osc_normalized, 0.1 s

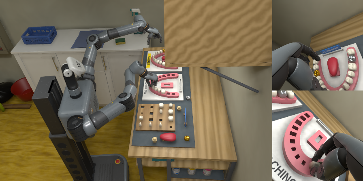R 495 309 66, -2 -1 -100, 100 7 -2, 4, tips 16 30 124, 24 57 126, 6 45 63, -14 43 57. L 539 626 229, 1 0 -100, -96 -29 -1, 55, tips 17 4 124, 28 -91 125, 6 -44 75, -13 -40 67. Camera 473 -1008 1270, -6 73 -69, 100 -1 -9

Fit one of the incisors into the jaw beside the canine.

[-0.005, 0.002, 0.019, 0.000, 0.000, 0.000, 0.88, -0.001, -0.014, -0.004, 0.000, 0.012, -0.003, 0.000, 0.000, 0.000, 0.000, 0.000, 0.000, 0.000, 0.000, 0.000, 0.000, 0.000, 0.000, 0.16, 0.000, -0.028, 0.004, -0.003, 0.021, 0.003, 0.000, 0.000, 0.000, 0.000, 0.000, 0.000]
